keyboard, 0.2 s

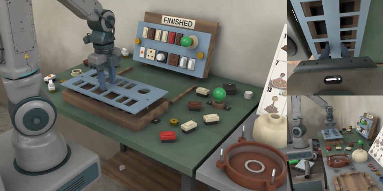R -145 487 1013, 0 100 0, 63 0 77, 36. Camera 565, -2 47 88, 100 4 0

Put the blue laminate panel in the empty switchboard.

> f3 w1 x12
